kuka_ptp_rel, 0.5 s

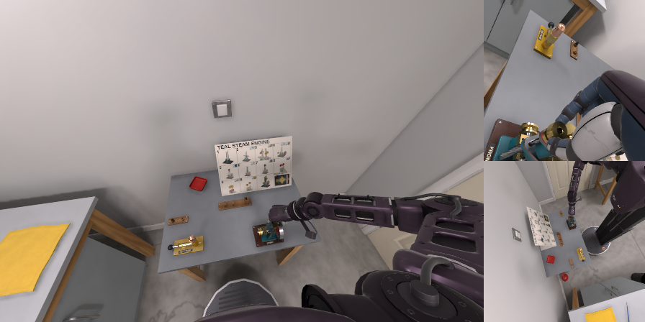R joints 46 68 -92 112 76 -25 -32, 334 -182 193, 0 -1 -100, 34 94 0, 5, tips 11 27 104, 14 52 105, 5 38 53, -8 35 48, -18 34 43. Torso joints 871. Base. Camera 127 -16 830, 65 -11 -75, -17 -99 0

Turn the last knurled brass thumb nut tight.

PTP_REL {A1 -32.16, A2 -2.88, A3 31.10, A4 9.94, A5 -52.05, A6 -16.02, A7 64.28}
GRIP(0.0)
SET_thumb({thumb_x 1.2, thumb_y -0.1, thumb_z -0.2})
SET_middle({middle_x 0.1, middle_y 0.5, middle_z -1.1})
SET_ring({ring_x 0.1, ring_y 0.9, ring_z -1.1})
SET_little({little_x -0.2, little_y 0.7, little_z -1.0})
